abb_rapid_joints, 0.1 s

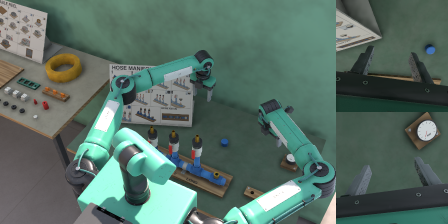R joints 100 37 -103 84 -94 80 -105, 717 -247 136, 20 -10 -97, -47 -88 0, 80. L joints 101 14 -98 54 -78 92 -146, 761 114 202, -1 1 -100, -9 -100 -1, 65. Torso joints 546. Base. Camera -440 -440 1443, 59 37 -71, 49 -87 -5
T_ROB_R: MoveAbsJ [99.9,36.8,-103.0,83.7,-94.1,80.2,-104.6], vmax, fine, tool0;
T_ROB_R: g_MoveTo 80.3;
T_ROB_L: MoveAbsJ [101.0,14.3,-98.4,53.6,-78.4,92.3,-146.3], vmax, fine, tool0;
T_ROB_L: g_MoveTo 65.1;
Set_torso [545.5];
Set_base [0.0,0.0,0.0];

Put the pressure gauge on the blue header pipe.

T_ROB_R: MoveAbsJ [97.2,39.5,-102.2,77.8,-89.8,81.0,-110.7], vmax, fine, tool0;
T_ROB_L: MoveAbsJ [101.0,14.2,-98.4,53.6,-78.4,92.3,-146.3], vmax, fine, tool0;
Set_base [-0.1,-0.1,0.0];
